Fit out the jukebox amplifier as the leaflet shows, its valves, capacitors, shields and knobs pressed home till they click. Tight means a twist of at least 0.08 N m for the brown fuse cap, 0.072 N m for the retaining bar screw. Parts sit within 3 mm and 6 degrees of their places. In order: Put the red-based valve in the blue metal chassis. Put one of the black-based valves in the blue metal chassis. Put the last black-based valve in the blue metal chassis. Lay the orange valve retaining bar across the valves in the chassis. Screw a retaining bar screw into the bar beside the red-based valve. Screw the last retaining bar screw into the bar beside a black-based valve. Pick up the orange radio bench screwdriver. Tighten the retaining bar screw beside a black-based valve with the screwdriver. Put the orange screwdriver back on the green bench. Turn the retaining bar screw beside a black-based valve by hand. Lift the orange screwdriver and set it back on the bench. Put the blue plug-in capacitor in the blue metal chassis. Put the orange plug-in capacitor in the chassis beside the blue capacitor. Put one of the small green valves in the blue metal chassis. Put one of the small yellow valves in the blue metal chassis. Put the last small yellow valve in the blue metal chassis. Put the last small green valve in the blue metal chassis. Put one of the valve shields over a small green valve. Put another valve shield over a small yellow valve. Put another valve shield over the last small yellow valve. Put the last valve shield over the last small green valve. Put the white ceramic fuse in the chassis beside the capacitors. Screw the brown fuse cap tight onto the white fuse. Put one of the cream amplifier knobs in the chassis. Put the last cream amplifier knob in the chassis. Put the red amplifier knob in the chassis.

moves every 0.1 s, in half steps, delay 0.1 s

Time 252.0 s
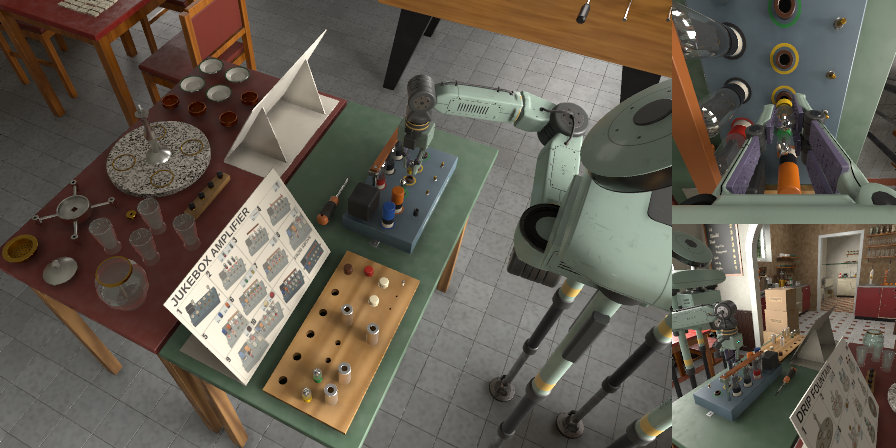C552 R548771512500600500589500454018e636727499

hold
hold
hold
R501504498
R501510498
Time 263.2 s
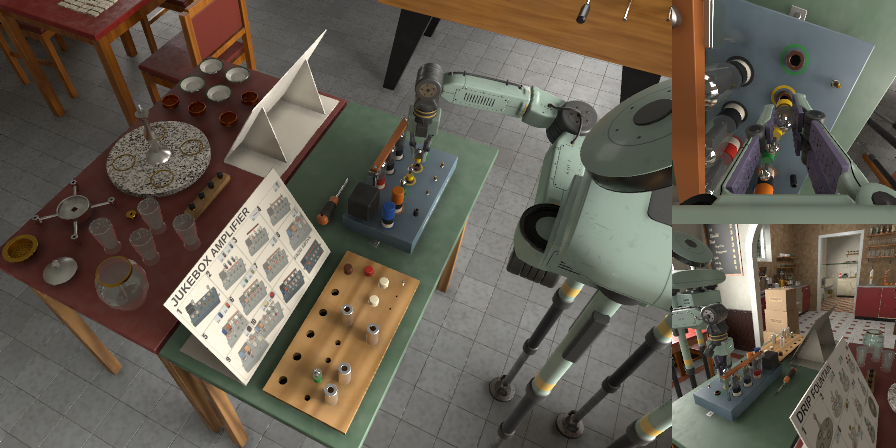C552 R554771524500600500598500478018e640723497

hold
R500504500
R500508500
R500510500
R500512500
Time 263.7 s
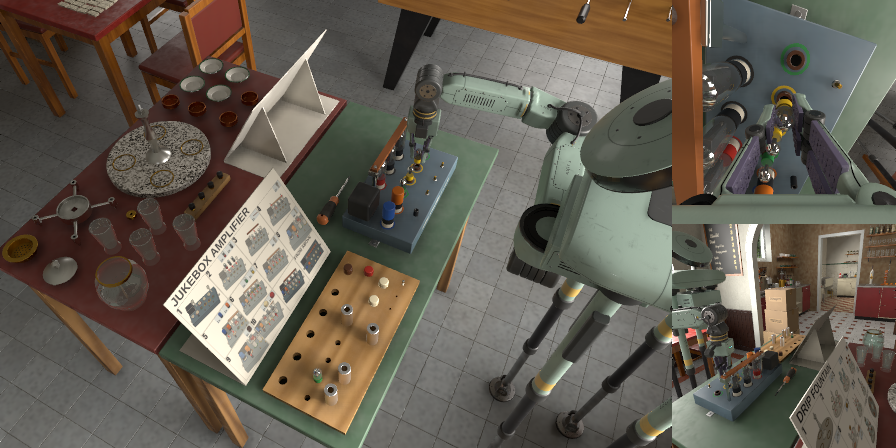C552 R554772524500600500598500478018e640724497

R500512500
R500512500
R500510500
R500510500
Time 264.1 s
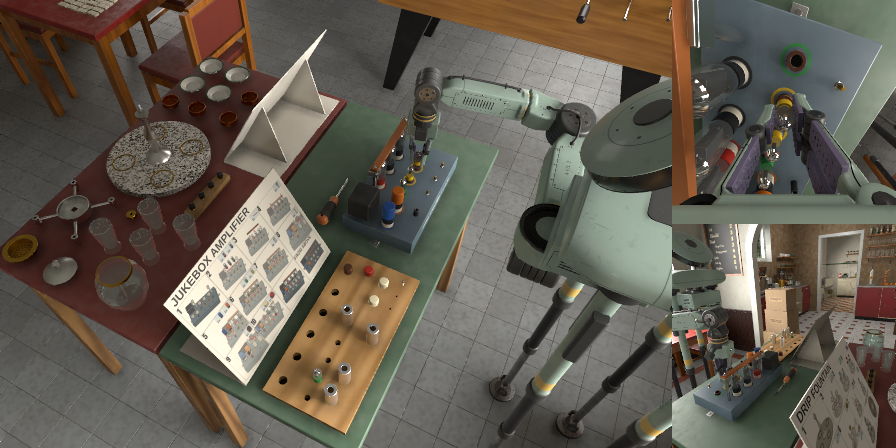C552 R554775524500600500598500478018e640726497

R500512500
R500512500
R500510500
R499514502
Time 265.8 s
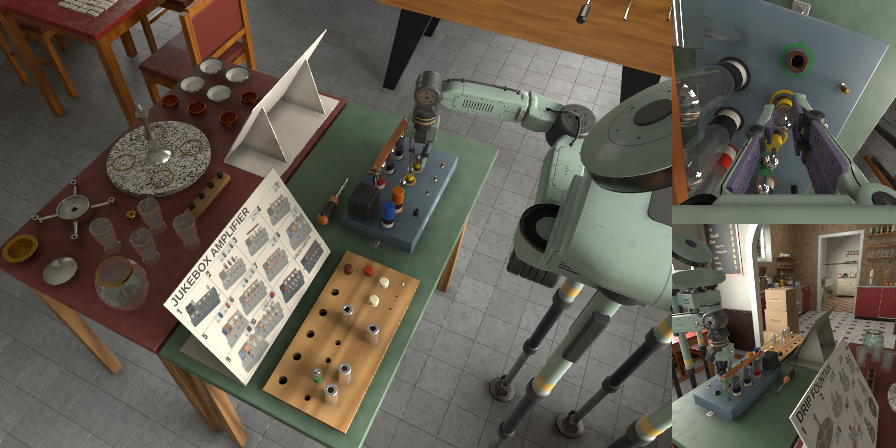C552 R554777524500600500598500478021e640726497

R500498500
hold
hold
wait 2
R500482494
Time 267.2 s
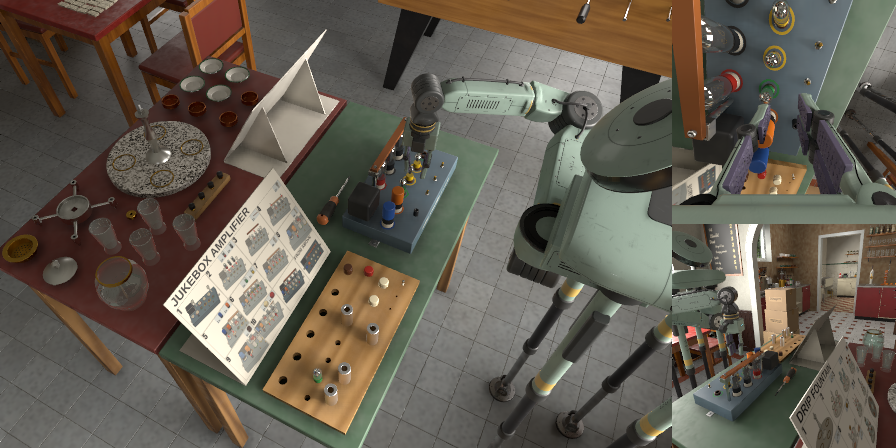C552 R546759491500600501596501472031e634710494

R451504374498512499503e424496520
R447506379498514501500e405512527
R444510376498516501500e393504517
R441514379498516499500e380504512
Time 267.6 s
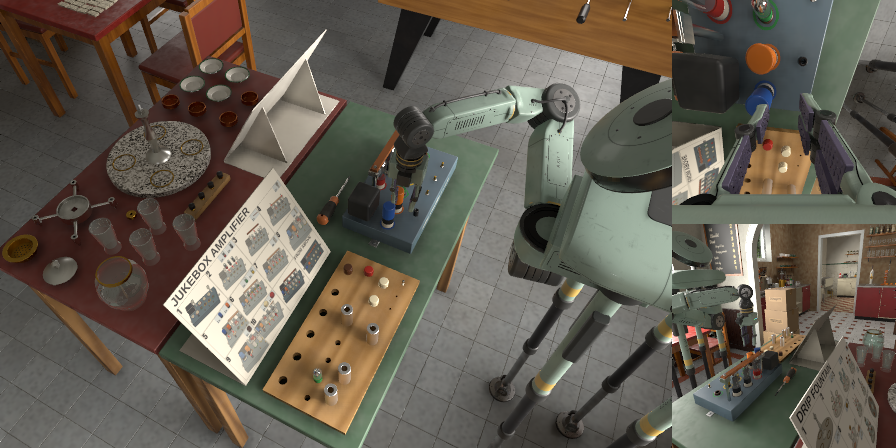C552 R535759464500600501593501463034e615710498

R439518379498518499500e368506502
R436524382498518501500e362516494
R436528382498518501500e357526484
R433530383498518501500e357524468
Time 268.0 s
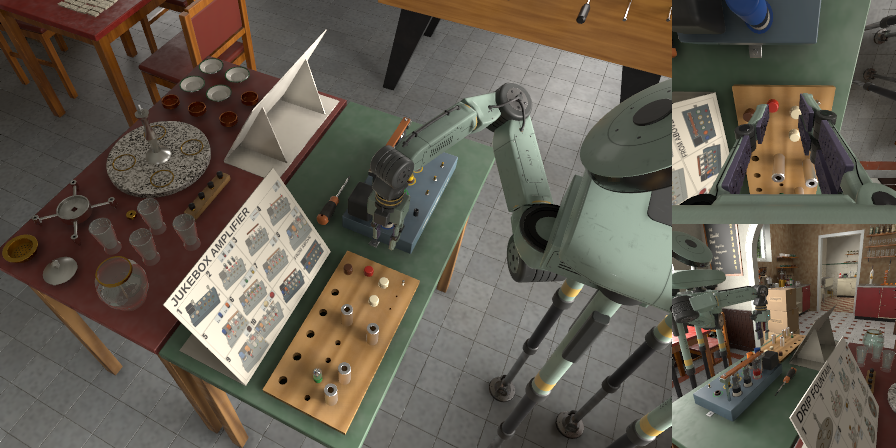C552 R522764438500600501587500451034e584712497

R432532381498516501500e367506450
R433530383499514502500e369518440
R433528383499514502500e372526430
R433526385498514501500e389516421
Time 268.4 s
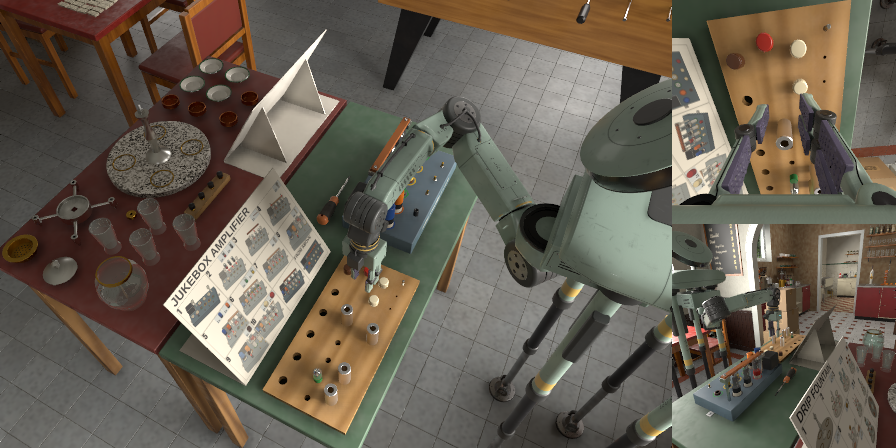C552 R507770412501600501581500441034e555715484

R434522381498512501500e401504409
R436520382499508502500e411502402
R436518382499508502500e419504396
R442514390e432508402
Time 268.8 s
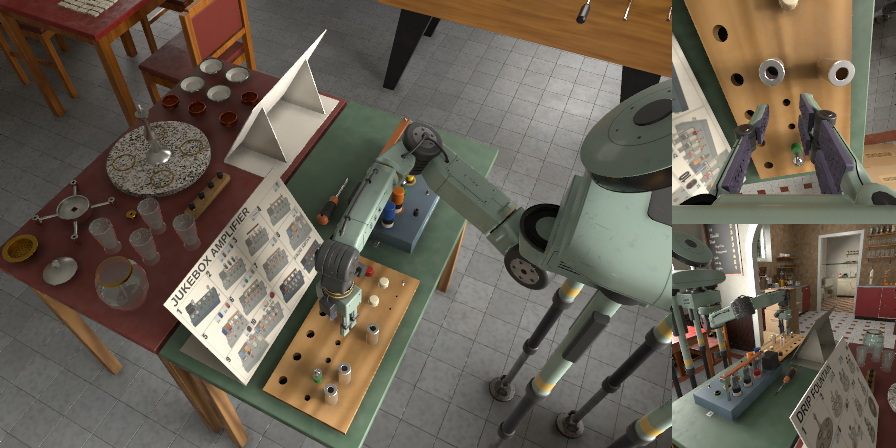C552 R493775387501600501576500435034e535716462

R451510403499504504500e448508412
R465508434499504504500e468506439
R478506460
R489504480
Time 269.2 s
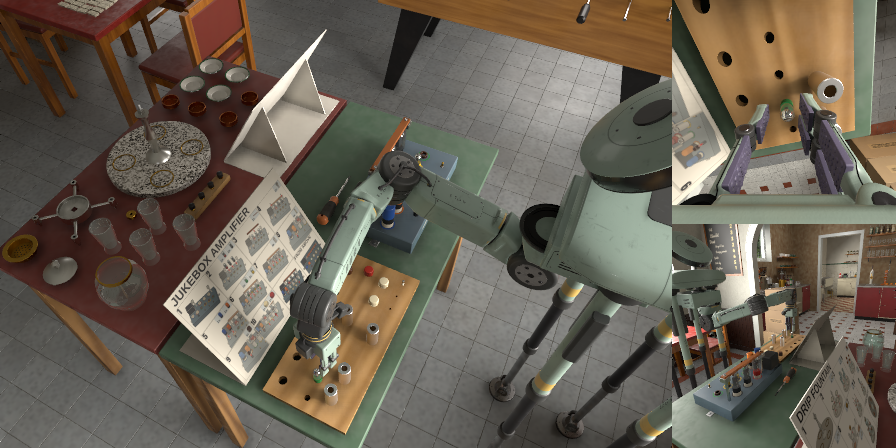C552 R484776369500600501574500433034e527718447

hold
hold
hold
R499516502
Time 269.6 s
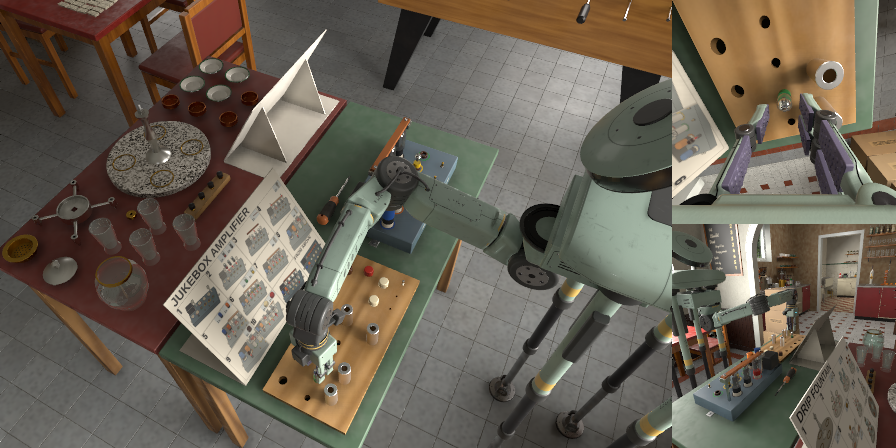C552 R484777367500600500574500432034e526718447

R499532502
R499542502
R500540500
R500532500e498510501
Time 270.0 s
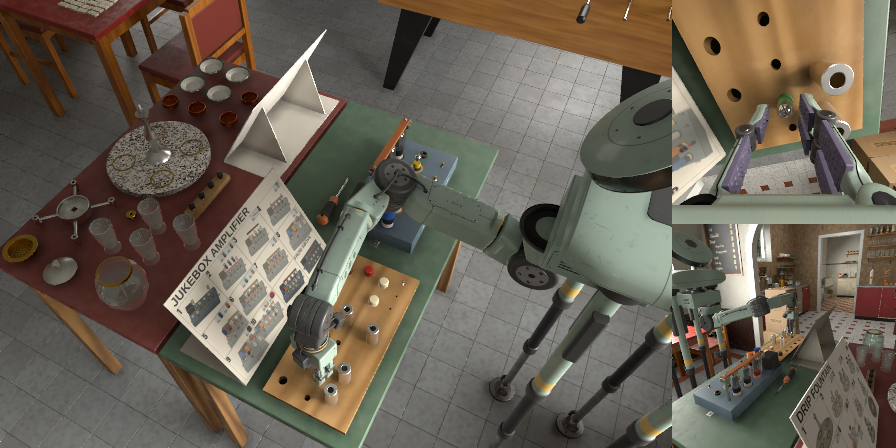C552 R483784368500600500574500432034e525722448

R500520500500500500474
R500510500
hold
R500502500
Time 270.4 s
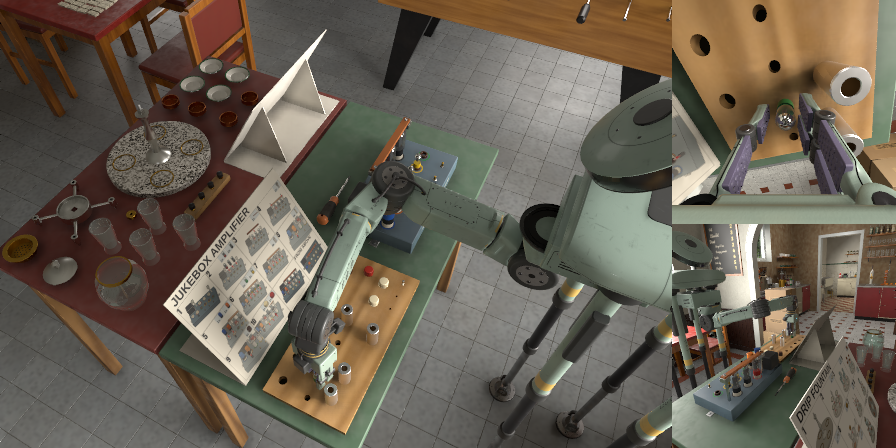C552 R483788368500600500574500432027e525723448

hold
hold
hold
hold
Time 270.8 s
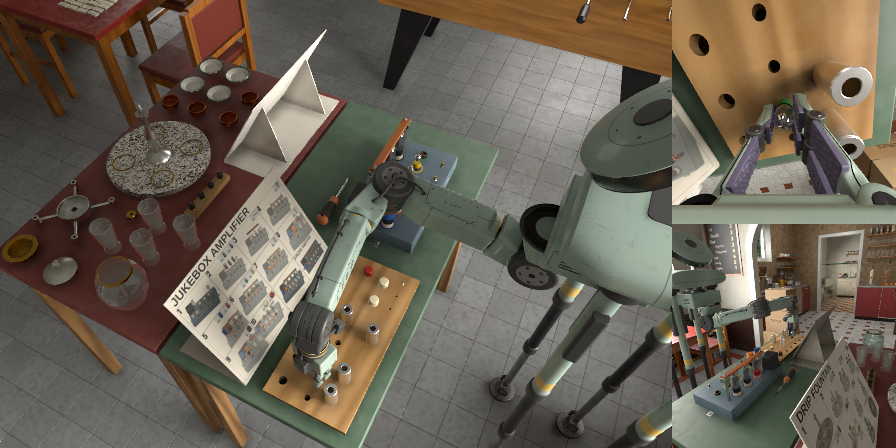C552 R483788368500600500574500432019e525723448

R502482501
R503458505
R511426526e521460521
R523402550e536448541
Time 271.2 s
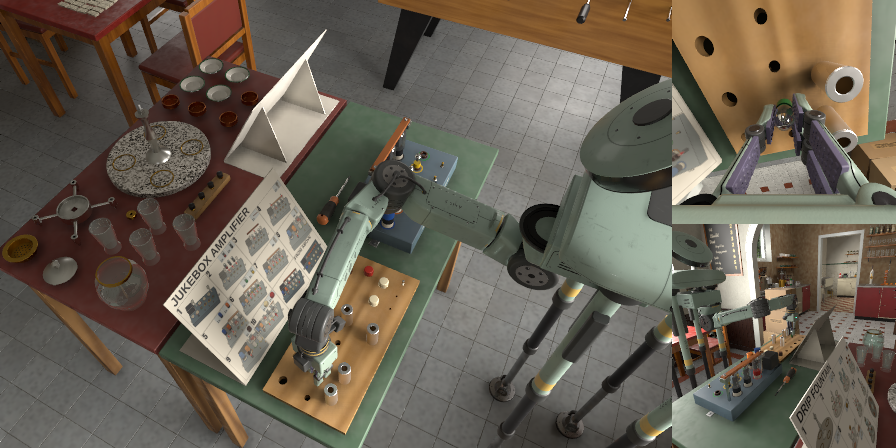C552 R484781369500600500574500432018e527718450

R537392581e554448567
R547398607e569454586
R555418622e581468596
R556444624e584486593
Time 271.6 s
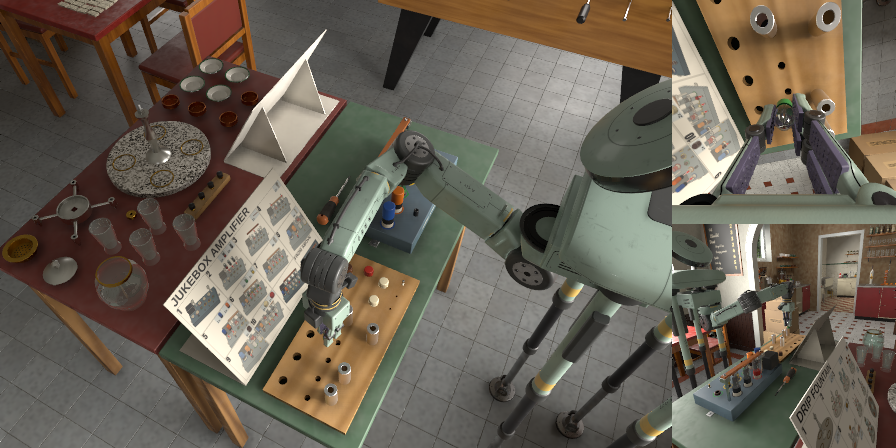C552 R493759388498600500574501432018e542709468

R556472624e586502591
R558492627e595514591
R558500627e599522584
R558502627e603528575
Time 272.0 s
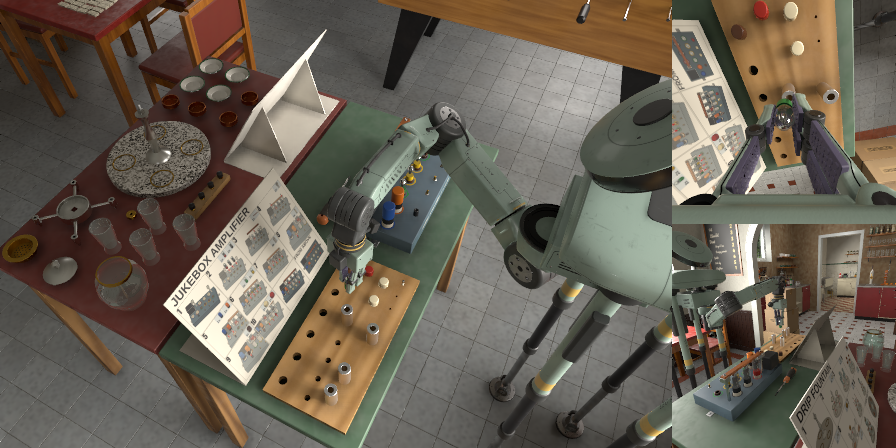C552 R505754415499600500574501432018e563711487

R556502626e604532565
R557500629e613528557
R557500629e626506540
R557502629e629500528
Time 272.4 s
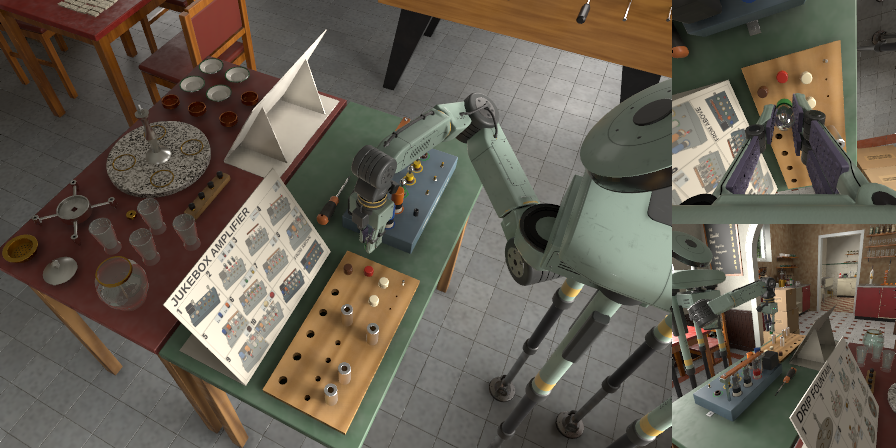C552 R518754442499600500574501432018e588716499

R558502627e629494514
R558500627e616504508
R556500624e607498497
R556500626e598498491
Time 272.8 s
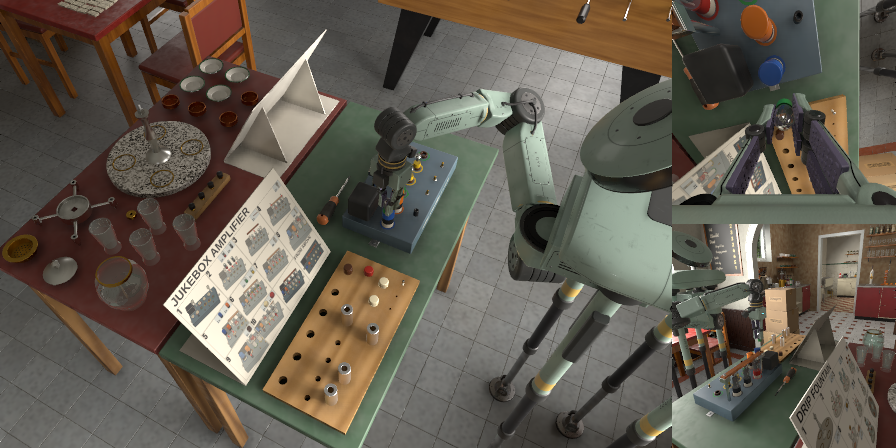C552 R530754469499600500574500433018e615716501

R558500627e587498487
R556500626e576492482
R554500624e561500484
R556500626e546512490
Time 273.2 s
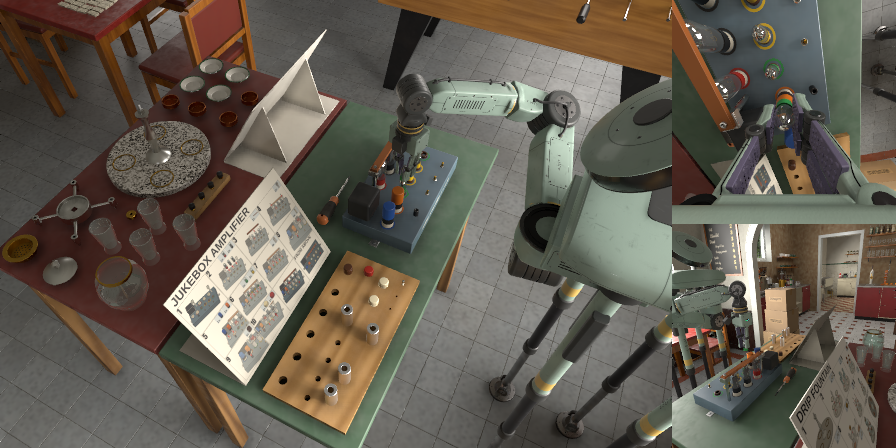C552 R543754497500600499574500432018e631716498

R557502629e539496486
R555506622e529486485
R550522610e520506495
R542544595e513526504
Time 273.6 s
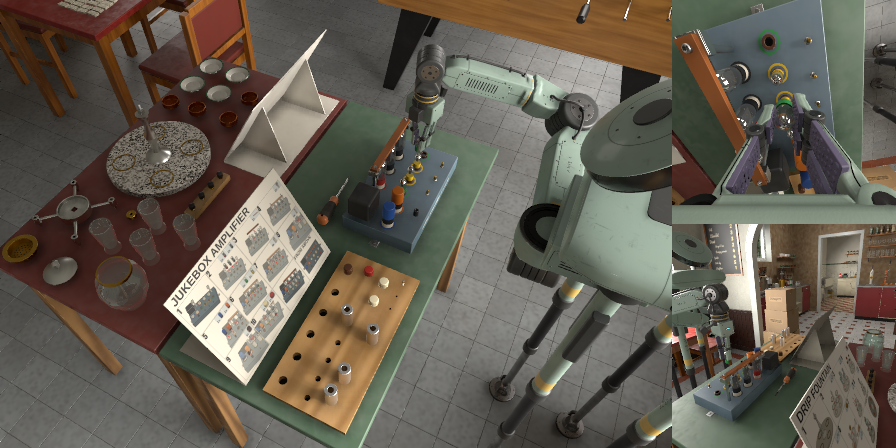C552 R555754523500600499574500432018e638717495

R527564566e510536507
R513572535e510538507
R504560516
R501536504
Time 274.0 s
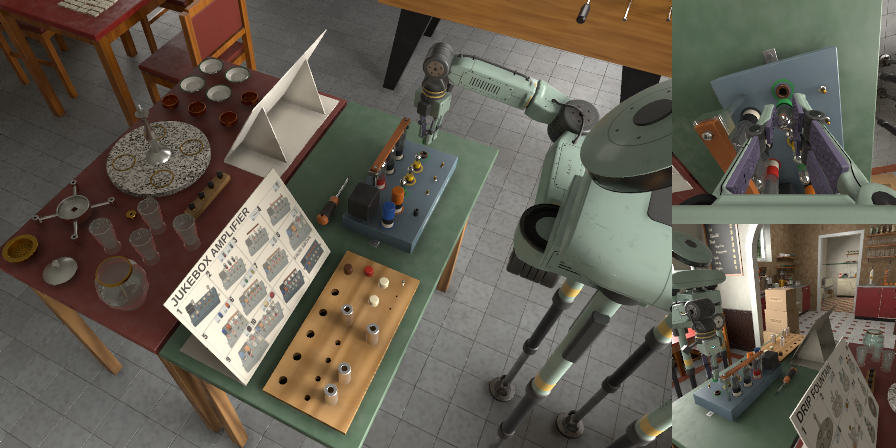C552 R561768536500600500574500432018e641724497

R500518500
hold
hold
hold
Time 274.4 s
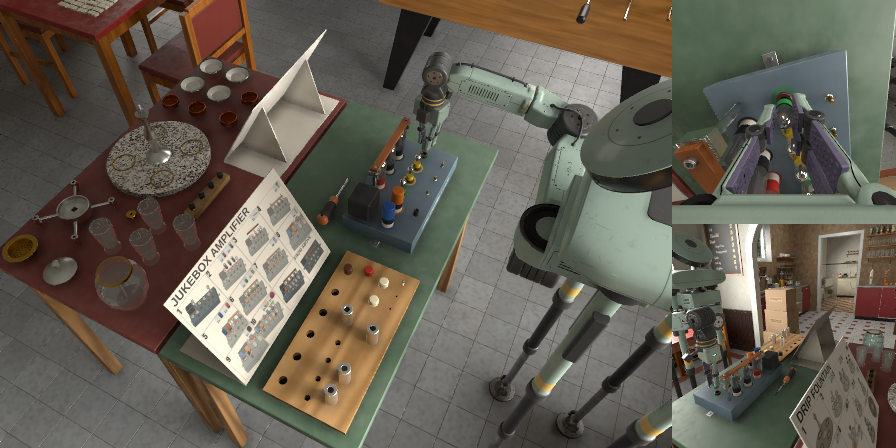C552 R561771536500600500574500432018e641726497

R498502499
R498506499
R498510499
R500512500
R500512500
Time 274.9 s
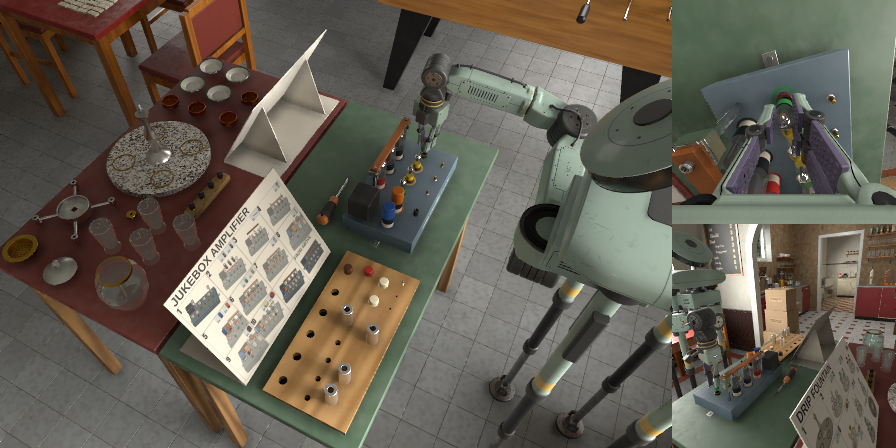C552 R560773536500600500574500433018e641727497

R500512500
R500512500
R500510500
R500510500
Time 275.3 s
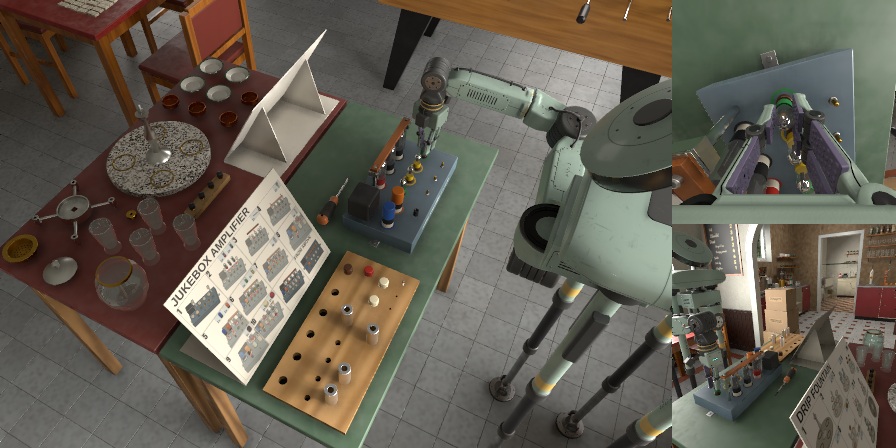C552 R560776536500600500574500432018e641728497

R500510500
R500512500
R500516500e500500500
R498520499
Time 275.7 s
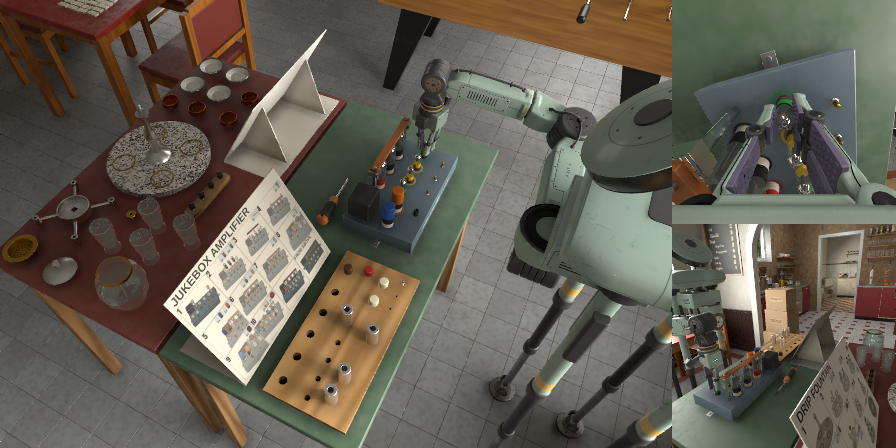C552 R560776536499600501574501432018e641728497

R500526500
R500530500
R499500502
R498498501
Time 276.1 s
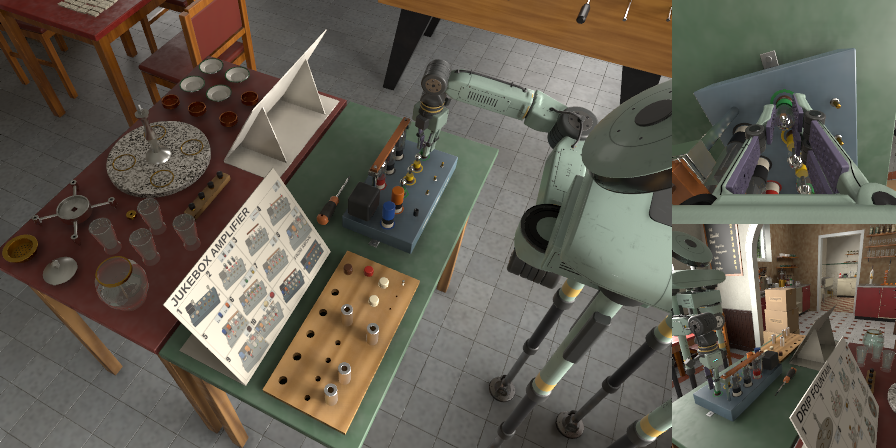C552 R560777536500600501574501432018e641728497

hold
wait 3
R500500500
hold
hold
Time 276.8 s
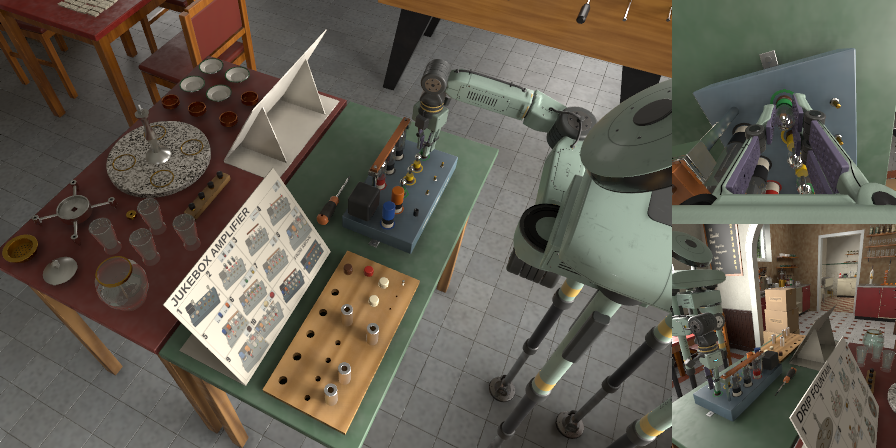C552 R560777536500600500574501432018e641729497

hold
R500500500500500500513
hold
R500498500
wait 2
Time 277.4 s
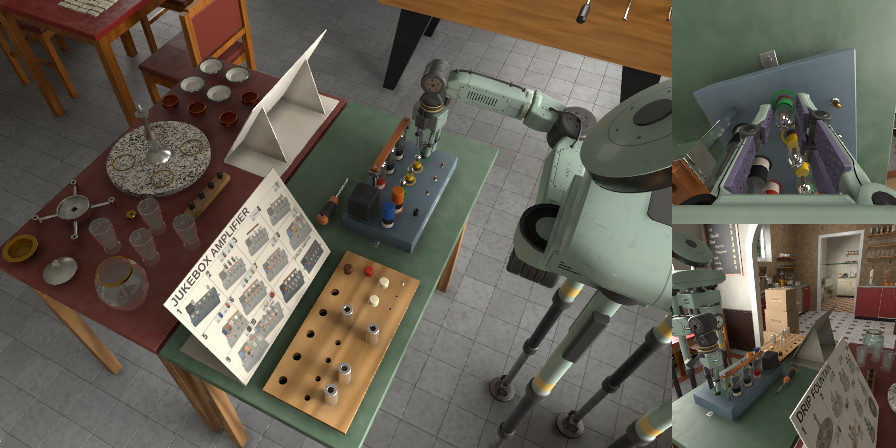C552 R560776536500600500574501432031e641728497

hold
hold
hold
R500498500
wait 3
R500480500
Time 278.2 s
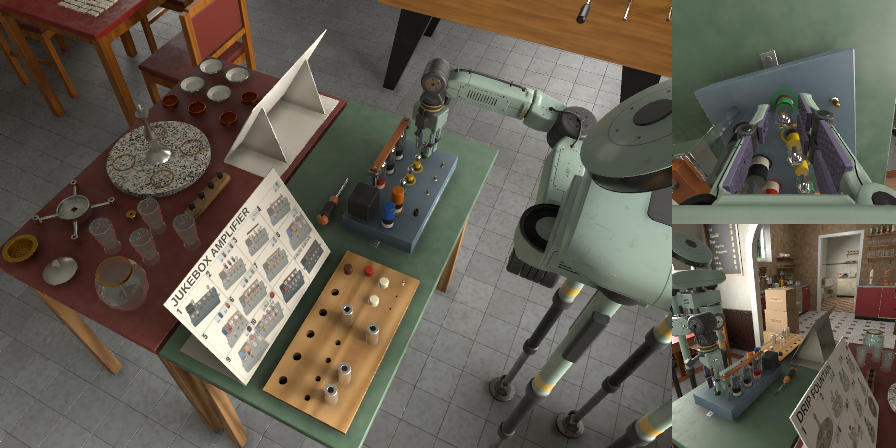C552 R560776536500600500574500432031e641728497

R499458498
R495438488
R489430474e487460494
R475448443498498499500e489462495
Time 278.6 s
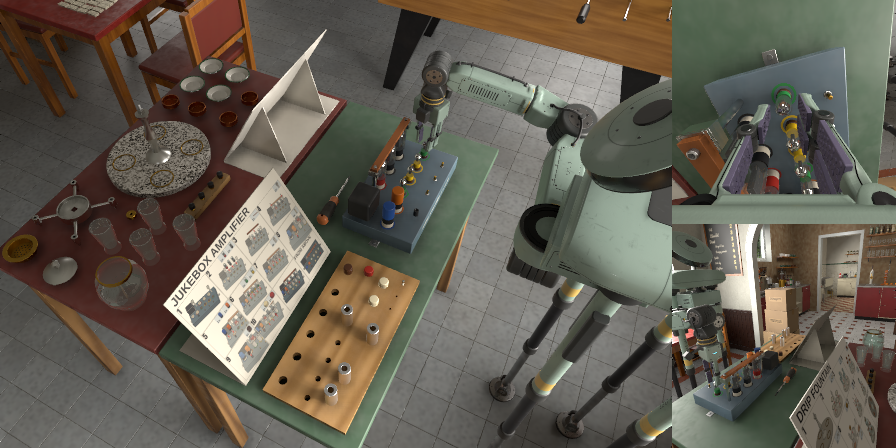C552 R560766534499600500574501432031e640722496

R461474412e488474497
R450492390500496500500e485484502
R447498381500496500510e476486504
R444500374498494499500e465482507
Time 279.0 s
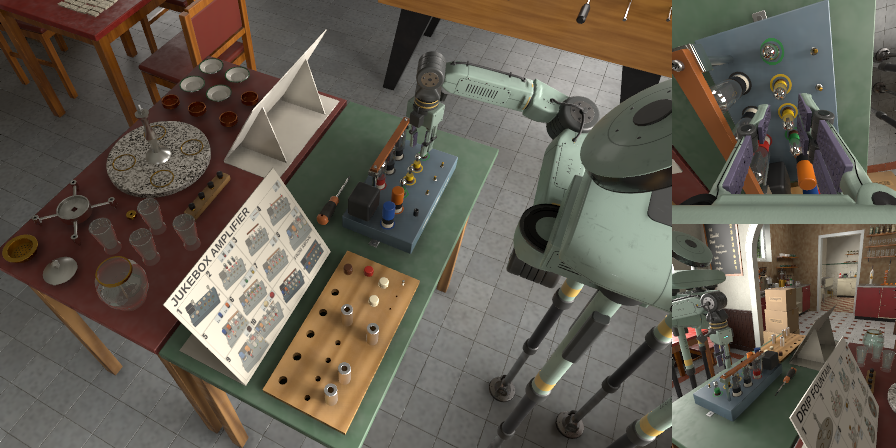C552 R550760514500600501575501434031e636718496

R444502374498492499500e456480508
R444500376498492499500e443480509
R444500374498492501500e436478507
R444500376498490501500e428476504
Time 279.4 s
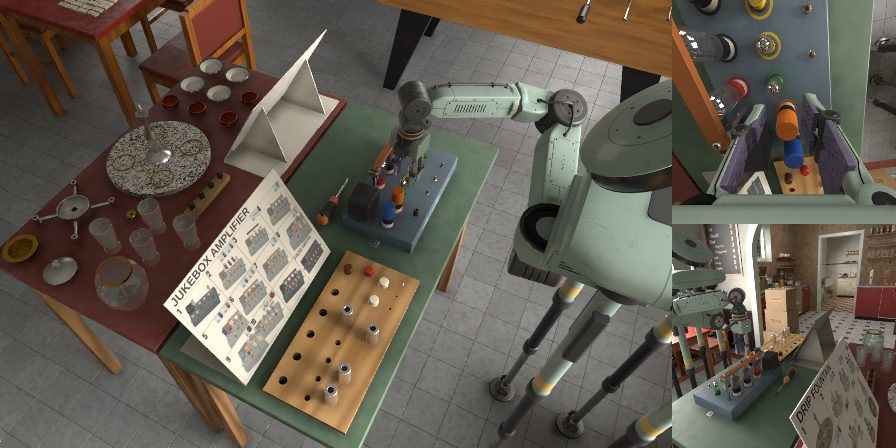C552 R538760487501600501579500438041e625712498

R443500371498488501500e413480504
R444502376498490499500e397504510
R444506376498490499500
R444512376498490501500e378516498
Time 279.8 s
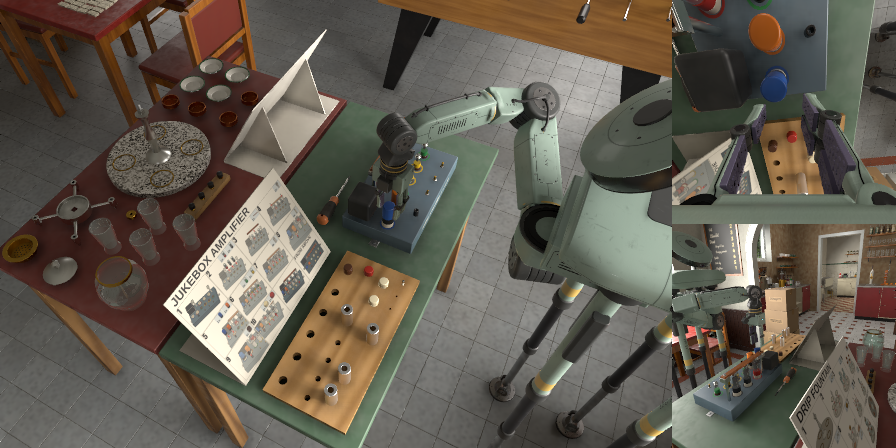C552 R526761459501600500583500445041e603710499

R444518374499490502500e372516489
R442528373499492502500e371504472
R442534373498494501500e368514460
R444532376498494501500e369528455
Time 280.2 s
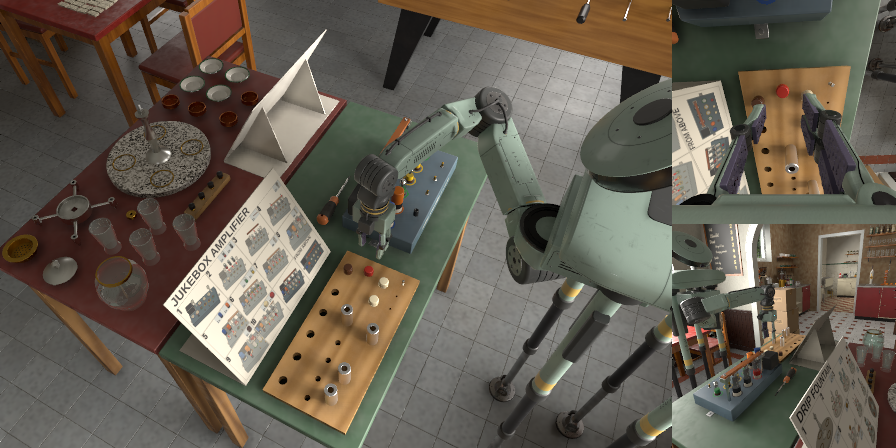C552 R514765432500600501587500450041e574713493

R447532379498494501500e377520442
R452526397499496502500e405504440
R463520419499498502500
R478512452
